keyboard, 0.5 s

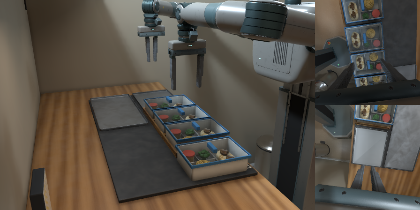R -35 348 1578, 0 100 0, -96 0 -29, 22. L 102 349 1124, 0 100 0, -95 0 -30, 90. Base. Camera 1399, -1 35 93, 100 2 0

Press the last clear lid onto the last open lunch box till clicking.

L> d1 r2
